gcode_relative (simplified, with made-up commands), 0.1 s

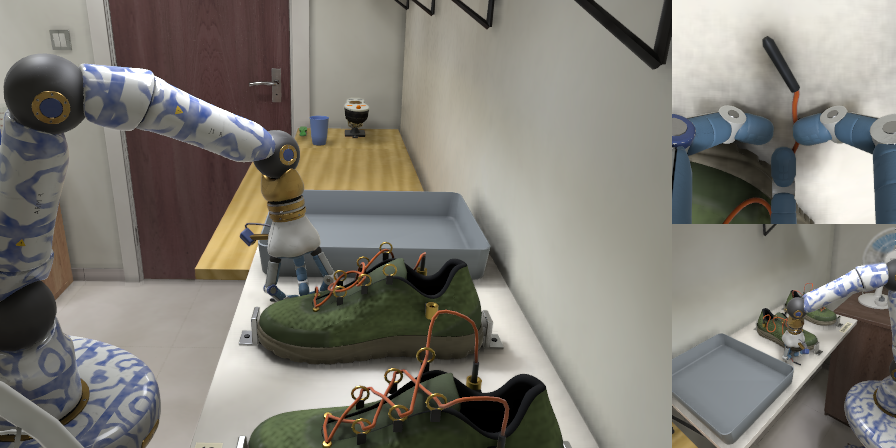R 454 186 1089, 19 -6 -98, 71 70 10, 17, tips 0 -17 133, 14 8 132, -14 8 132. Base. Camera 642 -643 1567, -15 92 -37, 99 17 1

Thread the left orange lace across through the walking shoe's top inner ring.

G91 G1 X0.0 Y0.0 Z0.0 A0.0 B0.0 C0.0 S17.1
